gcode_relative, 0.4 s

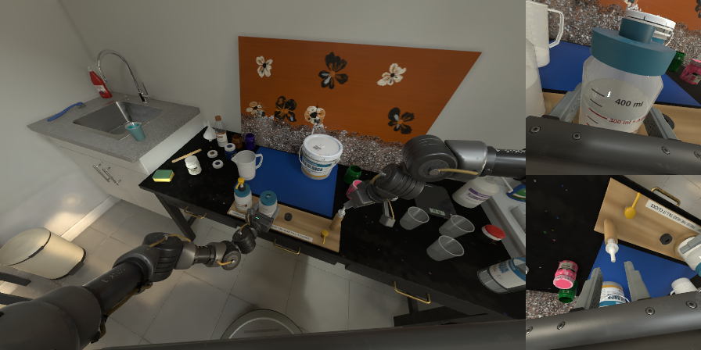R 471 -342 227, 33 7 -94, -20 98 0, 34. L 594 -57 59, 84 -53 -14, -53 -85 0, 79. Base. Head -3 46. Camera 130 -5 747, 69 -4 -72, -5 -100 0

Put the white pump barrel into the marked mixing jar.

T1 G91 G1 X15.6 Y3.7 Z-45.9
T2 G91 G1 X0.0 Y0.0 Z0.0 A0.0 B0.0 C0.0 S74.9
